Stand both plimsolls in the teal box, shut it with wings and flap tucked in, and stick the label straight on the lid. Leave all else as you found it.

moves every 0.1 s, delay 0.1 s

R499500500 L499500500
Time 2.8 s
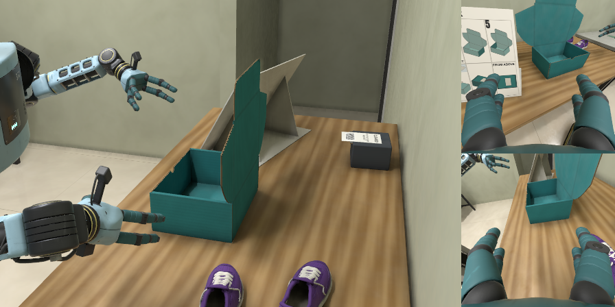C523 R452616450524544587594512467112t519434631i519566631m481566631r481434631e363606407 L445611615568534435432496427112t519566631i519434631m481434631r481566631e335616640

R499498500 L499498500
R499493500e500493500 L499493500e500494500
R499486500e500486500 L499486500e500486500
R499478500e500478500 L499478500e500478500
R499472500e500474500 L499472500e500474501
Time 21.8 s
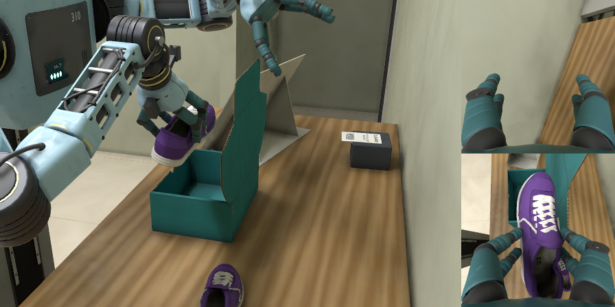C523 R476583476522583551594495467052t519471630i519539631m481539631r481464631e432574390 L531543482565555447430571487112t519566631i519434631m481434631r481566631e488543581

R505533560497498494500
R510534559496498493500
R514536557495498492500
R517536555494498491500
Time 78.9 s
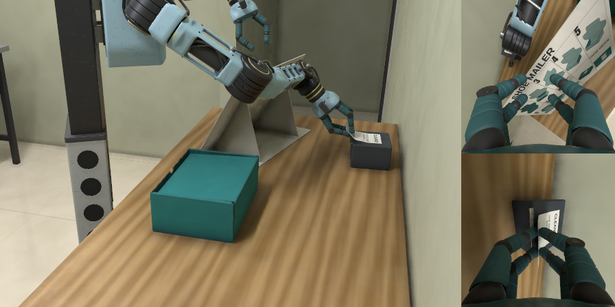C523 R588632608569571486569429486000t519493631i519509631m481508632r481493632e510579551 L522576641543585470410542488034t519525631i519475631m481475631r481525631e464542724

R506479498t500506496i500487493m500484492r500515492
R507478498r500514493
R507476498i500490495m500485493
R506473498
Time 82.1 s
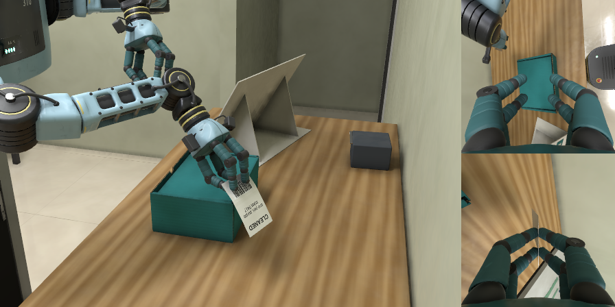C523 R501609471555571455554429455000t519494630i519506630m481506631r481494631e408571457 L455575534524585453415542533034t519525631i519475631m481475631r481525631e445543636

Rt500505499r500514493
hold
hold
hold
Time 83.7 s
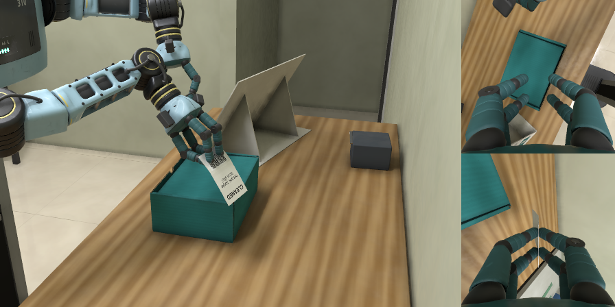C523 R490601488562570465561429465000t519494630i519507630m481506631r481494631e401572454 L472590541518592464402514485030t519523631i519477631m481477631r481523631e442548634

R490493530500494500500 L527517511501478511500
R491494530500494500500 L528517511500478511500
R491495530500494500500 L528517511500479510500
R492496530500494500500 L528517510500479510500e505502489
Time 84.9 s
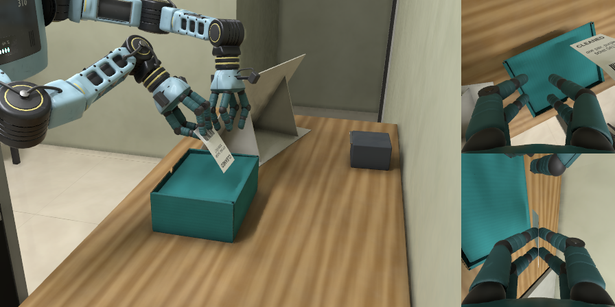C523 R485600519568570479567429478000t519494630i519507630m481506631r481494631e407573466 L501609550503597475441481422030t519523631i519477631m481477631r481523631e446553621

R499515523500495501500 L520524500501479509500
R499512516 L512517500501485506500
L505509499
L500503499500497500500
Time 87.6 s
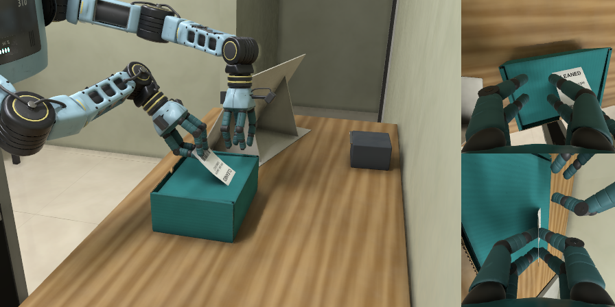C523 R483616528569570482568429482000t519496629i519505629m481505631r481496631e405580472 L506617544500598480461481410030t519523631i519477631m481477631r481523631e448556605

R490516502 L484506466508500497500
R492515501 L482508466509500497500
R493513501 L480511467509500498500
R495509501 L481514473508500498500
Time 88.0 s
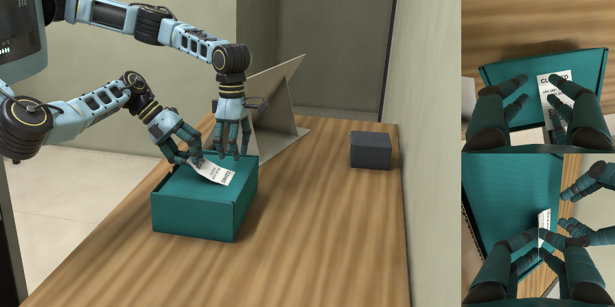C523 R479621528569570482568429482000t519496629i519505629m481505631r481496631e403582472 L502619534503599489461491408030t519523631i519477631m481477631r481523631e448556595

R496505501t500520487i500469477m500464471r500536471 L482518479506500498500e494503475
Rt500507497i500488494m500486493r500514493 L486519487
Rt500499500i500501500m500501500r500499500 L490518493502500499500
R499500500t500497500i500503500m500503500r500497500 L493515498
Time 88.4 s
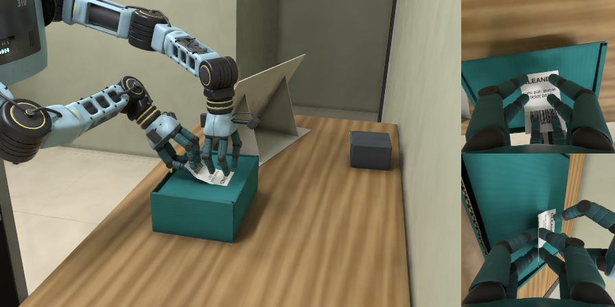C523 R478625529569570482568429482000t519496629i519505630m481505631r481496631e402583472 L496625525505600498461500408030t519523631i519477631m481477631r481523631e446557586

Rt500500499i500500499m500500499r500500499 L496512500
Rt500499500i500502500m500501500r500498500 L497508500
Rt500491500i500509500m500511500r500489499
Rt500474501i500525501m500523500r500475498
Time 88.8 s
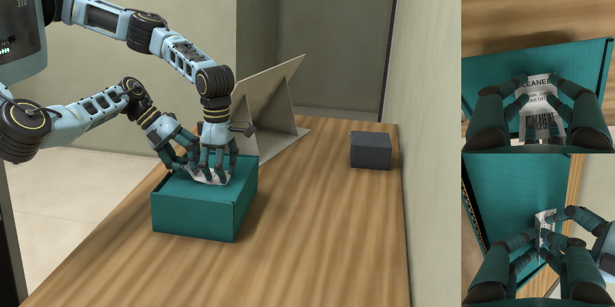C523 R478625529569570482568429482000t519493629i519507630m481507631r481491632e402583472 L494629524505600498461500408030t519523631i519477631m481477631r481522630e446558584

Rt500466500i500525501m500526500r500468497 Lr500503502
Rt500468499r500471496
Rt500477498r500479496
Rt500485498r500486496 Lr500503502
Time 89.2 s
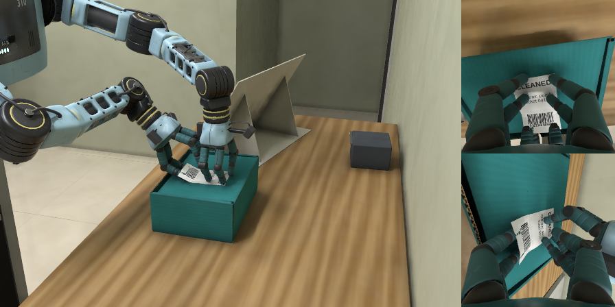C523 R478625528569570482568429482051t519463630i519530631m481530631r481465630e402583472 L494629524505600498461500408030t519523631i519477631m481477631r481522630e445559584

Rt500494500i500497500m500496500r500496500 Lr500503502
Rt500512500i500482496m500481496r500519500 Lm500499500r500504502
Rt500526497i500465488m500464488r500539494 L500503501t499500500
Rt500534491i500459480m500459480r500550483
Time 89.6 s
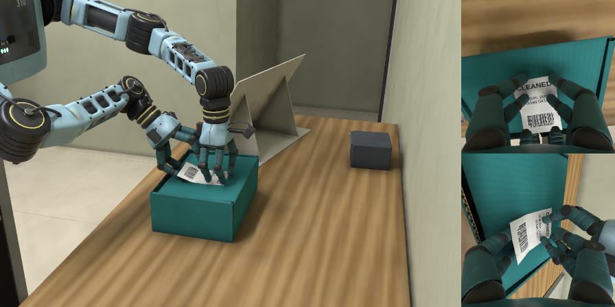C523 R478624528569570482568429482057t519459629i519532631m481532631r481458628e402583472 L494629524505600498461500408030t519523631i519477631m481477631r481522631e445559584

Rt500496502i500515503m500516503r500494503
Rt500484504r500477506
Rt500477505i500539510m500537508r500471506 Lr500504501
Rt500491501i500519503m500518502r500471504
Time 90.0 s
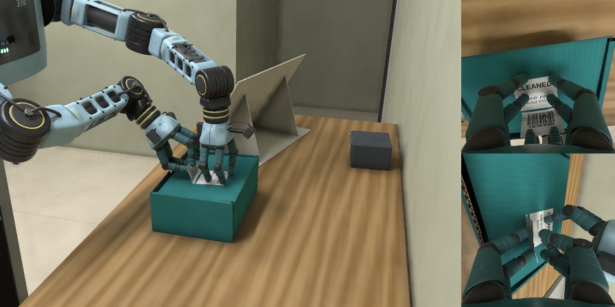C523 R478624529569570482568429482028t519473630i519517628m481519629r481484627e402583472 L494629524505600498461500408030t518523631i519477631m481477631r481522631e445559584

Rt500498500i500507500m500506500r500474503 Lt501500500
Rt500499500i500501500m500501500r500477501 Lr500505501
Rr500491501
Rt500499500r500495501
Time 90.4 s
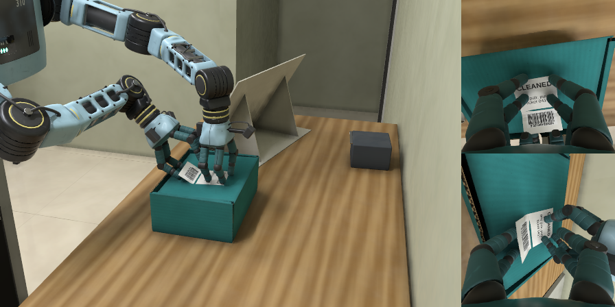C523 R477624529569571482568429482056t519464631i519536631m481536631r481460631e403583472 L494629524505600498461500408030t518523631i519477631m481477631r481522631e445559584

R501501500r500496501
Rt500498500i500502500m500502500r500494501
Rr500495500
Ri500502500r500495500
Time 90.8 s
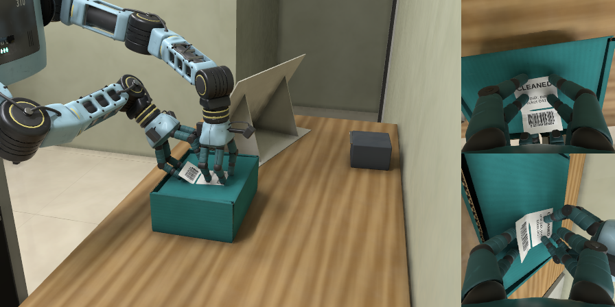C523 R477624529568571482568429482057t519463631i519536631m481537631r481459631e403583473 L494629524505600498461500408030t519523631i519477631m481477631r481523631e445559584

Rr500496500 Lm500500501r500505502
hold
Rr500497500
hold
Rr500498501 Lr500505501
Rr500498501
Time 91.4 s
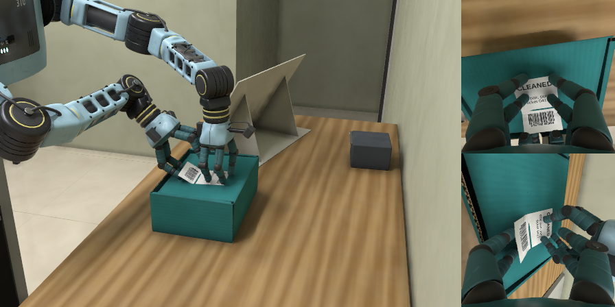C523 R478624529568571482568429482061t519462631i519538631m481538631r481459631e403583472 L494629524505600499461501408030t519523631i519477631m481477631r481523631e445559584

R498501500r500499501 Lm500499500
R494499501
R489498502
R484496503
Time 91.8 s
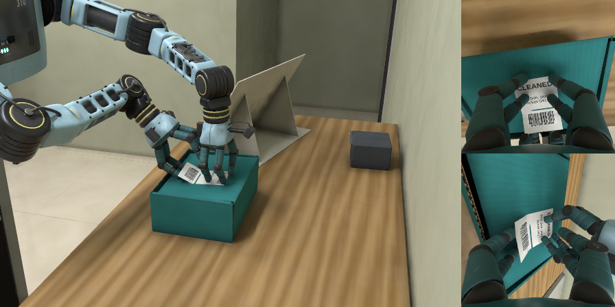C523 R477624529569571482568429482061t519462631i519538631m481538631r481460632e402583472 L494629524505600499461501408030t519523631i519477631m481478631r481523631e445559584

R479494504r500501499 L499503500
R474492503r500502499e496501494 L498502500m500498500
R471490498e495501489 L494499502
R469487490e493500482 L488494503
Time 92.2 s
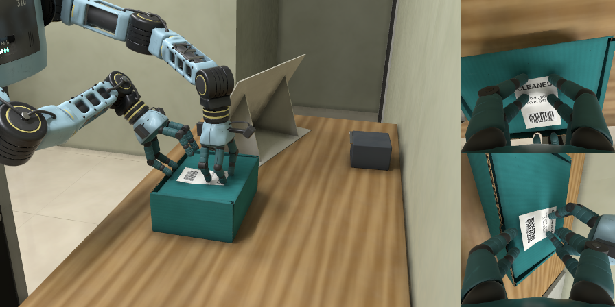C523 R470622530569570482568429482061t519462631i519538631m481538631r481460631e401584471 L494629524505600499461501408030t519523631i519477631m481477631r481523631e445559584

R470482479r500501500e490499474 L482492505
R471477469e487495466 L478493505m500501500r500501500
R474473464e487492464 L479499506r500497499
R478470464e488489466 L484506504r500496499
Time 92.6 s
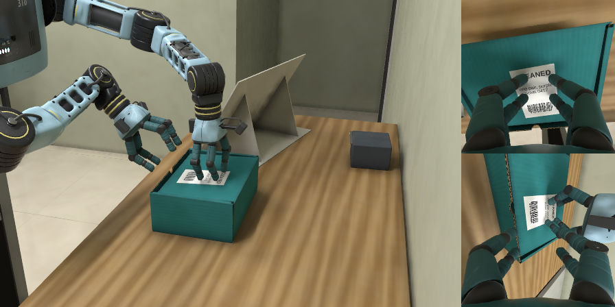C523 R460616523569570483568429482061t519462631i519538631m481538631r481461631e398584463 L489628525506600499461501408030t519523631i519477631m481476631r481527632e447558590

R483472470 L490509503
R488477479 L494509501
R493484487 L496504502
R496491494 L495498503
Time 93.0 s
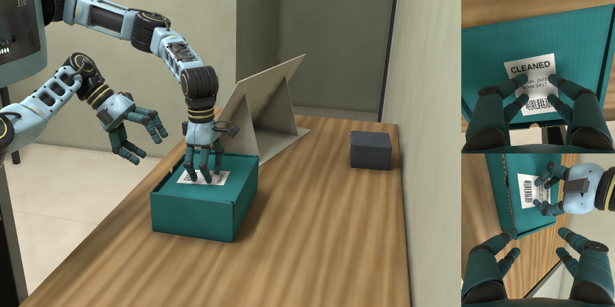C523 R454607514569570483568429482061t519462631i519538631m481538631r481461631e394580453 L486630526505600499461501408030t519523631i519477631m481477631r481523631e447559593

L491494504
L485492505
L482495505
L483502504
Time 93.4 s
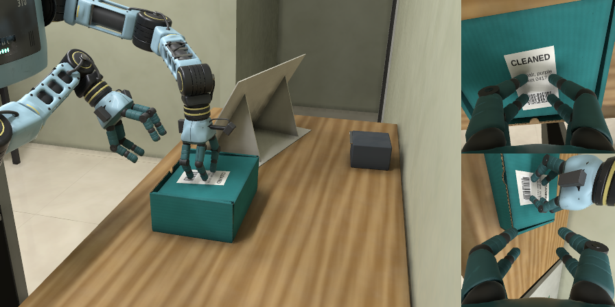C523 R454606513569570482568429482061t519462631i519538631m481538631r481461631e393580451 L483629527505600499461501408030t519523631i519477631m481477631r481523631e447559596

L488508503
L493510502
L496505501
L497496501
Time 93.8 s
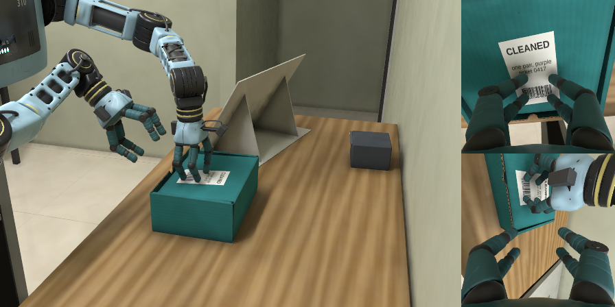C523 R454606513569570482568429482061t519462631i519538631m481538631r481461631e393580451 L479630528505600498461501408030t519523631i519477631m481477631r481523631e447560598

L498487504499500500500
L501476508496500501500
L504467517492500502500t500512500i500488500m500488500r500512500e503487530
L507463529486500504500t500513500i500487500
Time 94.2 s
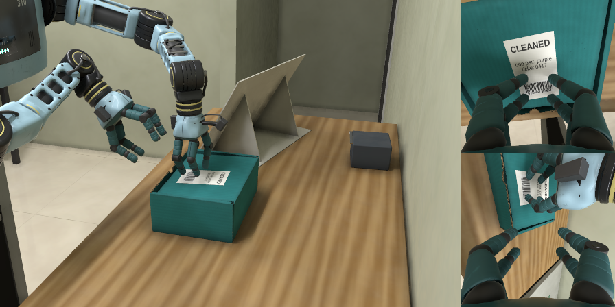C523 R454606513569570482568429482061t519462631i519538631m481538631r481461631e393580451 L479626529505600496461498408030t519523631i519477631m481477631r481523631e448559601

L509461540482500505500i500489500m500489500r500511500
L511461546478500506500
L510467540481500505500
L506479526
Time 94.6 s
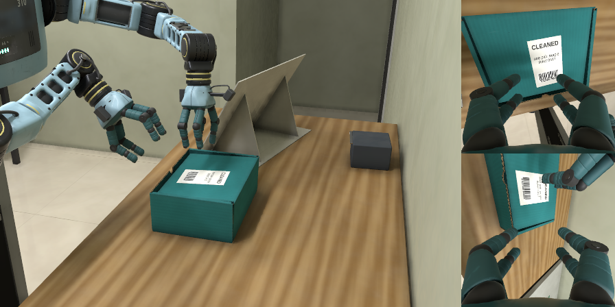C523 R454606513569570482568429482061t519462631i519538631m481538631r481461631e393580451 L482613541500597476462478410054t519536631i519465631m481466631r481535631e446556619

L502490511495500502500
hold
hold
hold
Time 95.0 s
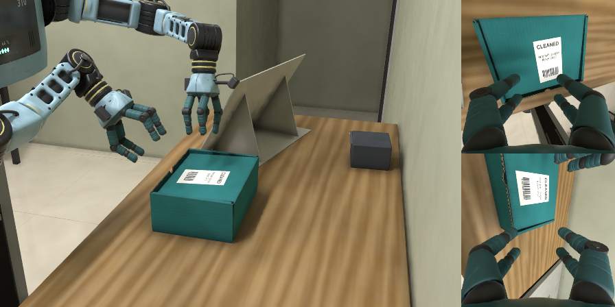C523 R454606513569570482568429482061t519462631i519538631m481538631r481461631e393580451 L483609546498595469462470412055t519536631i519465631m481465631r481535631e444555628

hold
hold
hold
R499500501 L499500500
hold
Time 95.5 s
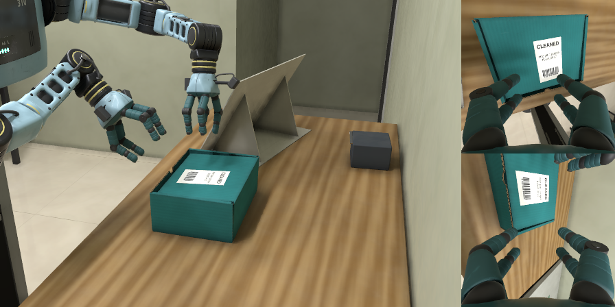C523 R454606513569570482568429482061t519462631i519538631m481538631r481461631e393580451 L483609546497595469462470412055t519536631i519465631m481465631r481535631e444555628

hold
hold
hold
L498499500
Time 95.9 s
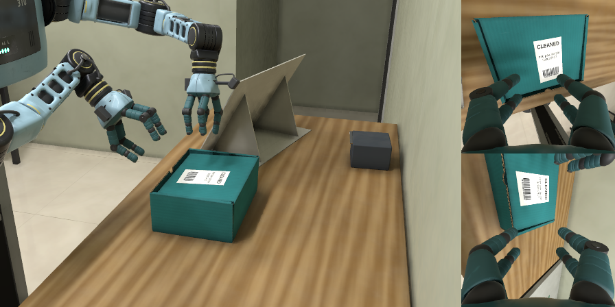C523 R454606514569570482568429482061t519462631i519538631m481538631r481461631e394580452 L483609546497595469462470412055t519536631i519465631m481465631r481535631e444555628

hold
hold
hold
hold
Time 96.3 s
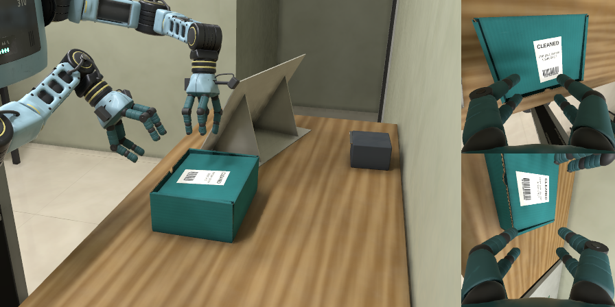C523 R454606514569570482568429482061t519462631i519538631m481538631r481461631e394580452 L483609546497595469462470412055t519536631i519465631m481465631r481535631e444555628

done
